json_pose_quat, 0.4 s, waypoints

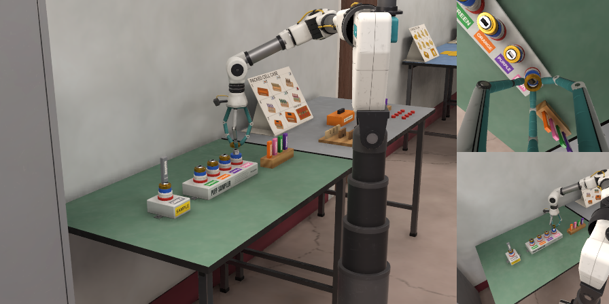R 457 -475 126, 0 -1 -100, -5 -100 1, 32, tips 0 -26 199, 23 13 199, -12 7 198. Base. Camera 181 1844 795, 13 -95 -29, -99 -13 -2
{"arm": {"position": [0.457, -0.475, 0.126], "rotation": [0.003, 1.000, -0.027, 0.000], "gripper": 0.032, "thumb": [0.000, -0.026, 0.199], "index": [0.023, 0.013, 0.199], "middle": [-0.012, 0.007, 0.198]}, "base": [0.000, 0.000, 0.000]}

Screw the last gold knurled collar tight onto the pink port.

{"arm": {"position": [0.455, -0.475, 0.108], "gripper": 0.017, "thumb": [0.000, -0.010, 0.195], "index": [0.003, -0.002, 0.191], "middle": [0.004, -0.002, 0.192]}}
